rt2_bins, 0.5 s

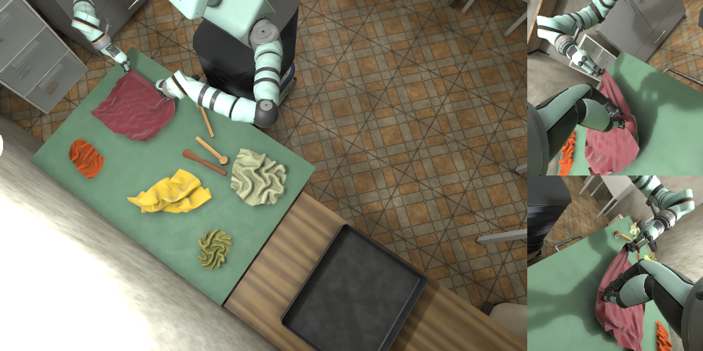R 513 -184 67, 13 4 -99, 3 100 4, 0, tips 13 32 105, 18 43 106, 4 39 105. L 512 16 67, 13 -4 -99, -3 100 -5, 0, tips 9 -33 105, 18 -40 105, 4 -44 106. Base. Camera 797 667 1245, -20 -15 -97, -57 82 -1

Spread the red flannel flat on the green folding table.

0 86 128 100 122 140 132 255 128 128 128 128 128 128 128 128 128 87 128 100 133 140 125 255 128 128 128 128 128 128 128 128 128 128 128 128
